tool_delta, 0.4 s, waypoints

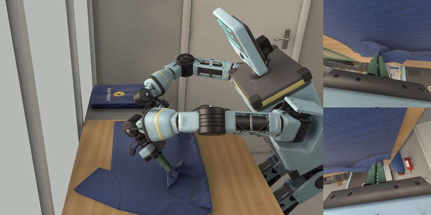R 96 830 1528, 80 59 7, -8 0 100, 4. L 50 804 1080, 64 70 -31, 43 0 90, 4. Base. Camera 874, 1 45 89, 100 -3 0

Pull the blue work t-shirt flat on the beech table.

R511500502500497501502 L525495512502499502502 B500500500
